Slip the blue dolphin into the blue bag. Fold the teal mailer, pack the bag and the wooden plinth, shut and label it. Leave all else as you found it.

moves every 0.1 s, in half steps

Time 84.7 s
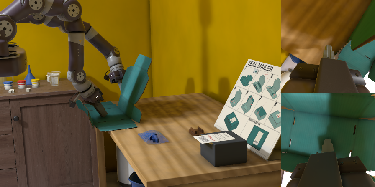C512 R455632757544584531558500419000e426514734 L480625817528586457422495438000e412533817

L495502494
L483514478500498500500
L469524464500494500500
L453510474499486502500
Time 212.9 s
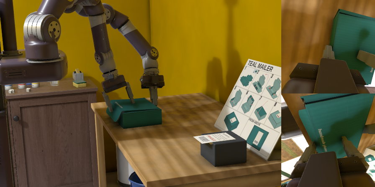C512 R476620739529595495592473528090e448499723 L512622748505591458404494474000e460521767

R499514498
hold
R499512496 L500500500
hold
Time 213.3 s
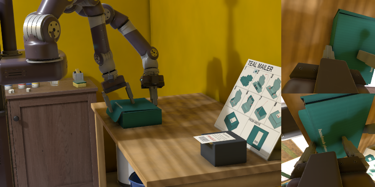C512 R476620739530595495592473528090e448499723 L512622748505591458404494474000e460521767

hold
R499496496
R499480496498498499497
R499460496499498496500
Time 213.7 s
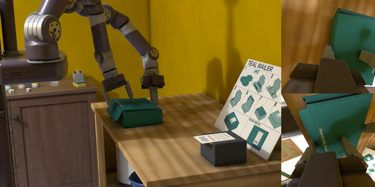C512 R476617739530595495592472529087e447498722 L512622749505591458404493474000e460521767

R495446496502500494493
R497438497502500492500
R501432498503498490491
R502430499503498490500
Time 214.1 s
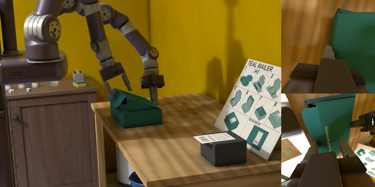C512 R476604739536593497589466529071e443487718 L512622749505591458404494474000e460520767

R504432499501500490495
R506432500501500490500
R508432500502498492492
R508432500502500492500
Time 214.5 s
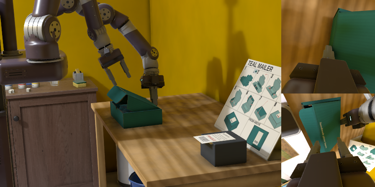C512 R478589740542591499587460529058e438477712 L512622749505591458404493474000e460521767

R509436498502500494500
R504460499501500496500
R501486498
hold
hold
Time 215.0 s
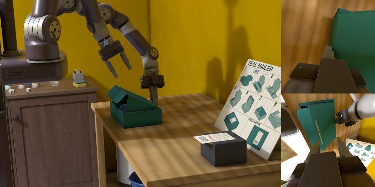C512 R479582740544590500586458529058e436471708 L512622749505591458404493474000e460520767

hold
R489528495
R481556494
R479566494500502500500e507546533
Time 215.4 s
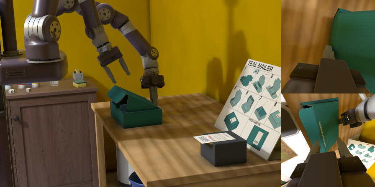C512 R477590739544590499586458529058e437475711 L512622749505591458404494474000e460520767

R483562493e511546534
R497548497e514538523
R512530501
R520520504
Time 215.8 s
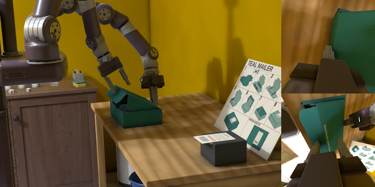C512 R477600740544590499586458528058e439483716 L512622749505591458404494474000e460521767

R524518505
R524520503
R522520502
R516512502
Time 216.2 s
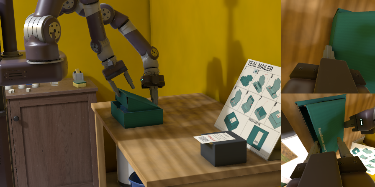C512 R482604741543590499587459529059e443488718 L513622749506591458404494474000e460521767

R508504500
hold
hold
R502506501498502506500
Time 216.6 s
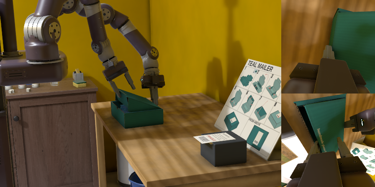C512 R482604741543590498587460528059e444488718 L513622749506591458404494474000e460521767

R500514500496502513500
R501516498497502518500
R499516498497502518500
R497516497495504517500
